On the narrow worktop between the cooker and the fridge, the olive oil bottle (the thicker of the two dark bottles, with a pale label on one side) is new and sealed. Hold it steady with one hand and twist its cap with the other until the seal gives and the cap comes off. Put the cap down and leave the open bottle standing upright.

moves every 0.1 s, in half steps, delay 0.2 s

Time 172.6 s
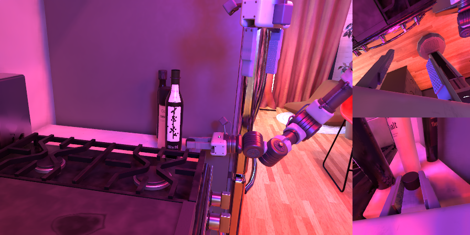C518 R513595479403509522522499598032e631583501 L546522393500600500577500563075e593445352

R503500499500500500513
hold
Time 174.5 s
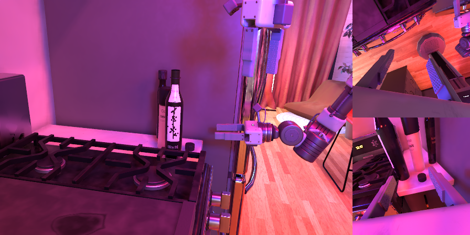C518 R537579467403509522522500598076e642591495 L546522393500600500577500563075e593445353

hold
hold
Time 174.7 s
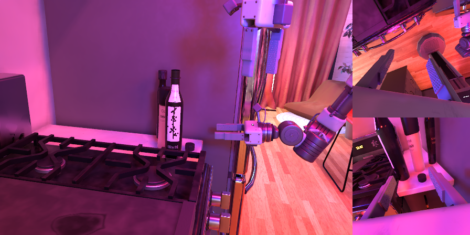C518 R537579467403509522522500598076e642591495 L546522393500600500577500563075e593445353

hold
hold
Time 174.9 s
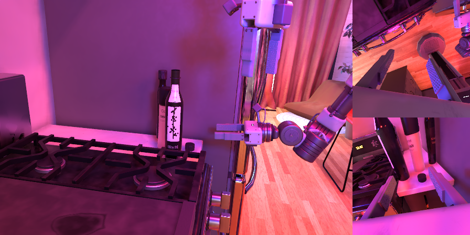C518 R537579467403509522522500598076e642591495 L546522393500600500577500563075e593445352

hold
hold
